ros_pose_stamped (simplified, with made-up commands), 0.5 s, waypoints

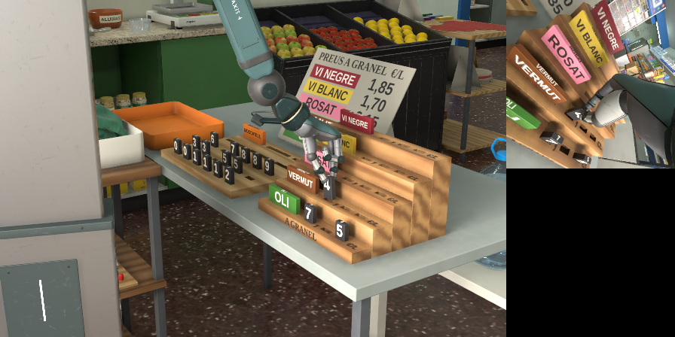R 31 -586 896, -26 -14 -95, 30 -95 6, 1, tips 16 34 125, 16 56 126, 6 45 63. Base. Camera -1323 -152 1398, 93 -18 -33, -20 -98 -1
pose: {position: {x: 0.0310, y: -0.5856, z: 0.8963}, orientation: {x: 0.978, y: 0.144, z: -0.143, w: 0.051}}
gripper: {position: 0.0015}
thumb: {thumb_x: 0.0155, thumb_y: 0.0340, thumb_z: 0.1248}
index: {index_x: 0.0164, index_y: 0.0560, index_z: 0.1263}
middle: {middle_x: 0.0062, middle_y: 0.0449, middle_z: 0.0635}
base: {forward: 0.0000, left: 0.0000, turn_left: 0.000}

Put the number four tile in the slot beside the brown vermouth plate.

pose: {position: {x: 0.0287, y: -0.5863, z: 0.8855}, orientation: {x: 0.977, y: 0.145, z: -0.147, w: 0.046}}
gripper: {position: 0.0000}
thumb: {thumb_x: 0.0170, thumb_y: 0.0437, thumb_z: 0.1220}
index: {index_x: 0.0180, index_y: 0.0466, index_z: 0.1231}
middle: {middle_x: 0.0062, middle_y: 0.0448, middle_z: 0.0633}
